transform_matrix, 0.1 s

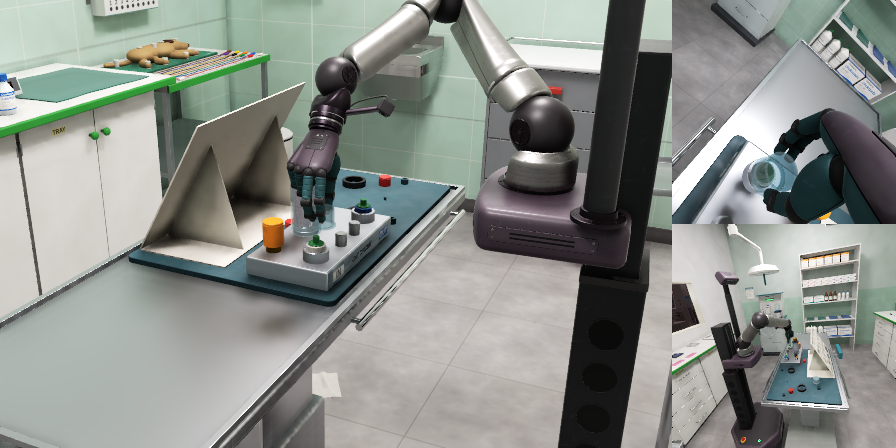R 395 249 143, -1 -1 -100, 1 100 -1, 35, tips 15 21 124, 24 71 125, 7 71 125, -10 43 56, -22 42 51. Base. Camera -77 1448 635, 32 -87 -37, -94 -35 0
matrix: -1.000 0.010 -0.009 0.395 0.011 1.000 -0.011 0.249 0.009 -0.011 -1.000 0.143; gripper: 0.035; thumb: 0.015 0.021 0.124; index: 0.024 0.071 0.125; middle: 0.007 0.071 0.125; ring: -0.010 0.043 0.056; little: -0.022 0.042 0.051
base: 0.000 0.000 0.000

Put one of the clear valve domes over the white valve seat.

matrix: -1.000 0.010 -0.003 0.403 0.010 1.000 -0.008 0.262 0.003 -0.008 -1.000 0.133; gripper: 0.021; thumb: 0.017 0.035 0.121; index: 0.023 0.063 0.123; middle: 0.007 0.066 0.123; little: -0.021 0.041 0.051
